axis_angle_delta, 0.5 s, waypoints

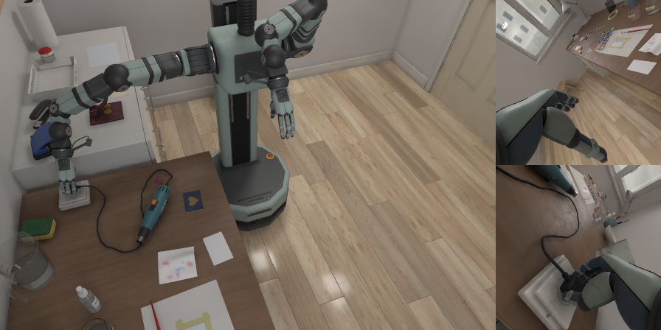R 324 -743 54, 1 -21 -98, 100 1 0, 27, tips 13 20 104, 18 60 106, 3 60 105, -10 60 102. L 511 -52 303, 0 0 -100, -100 0 0, 81, tips 13 10 103, 18 -89 104, 3 -89 105, -11 -90 102. Camera 1254 -400 1025, -64 21 -74, 32 95 0

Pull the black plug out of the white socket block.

right position: 0.1 0.0 1.1; rotation: -0.09 -0.42 -0.90 0.2; gripper: 1.2; thumb: 0.9 5.1 -3.8; index: -0.1 -3.9 -2.1; middle: 0.1 -2.0 -0.8; ring: 0.1 -0.9 -0.3
left position: 0.1 -0.1 0.0
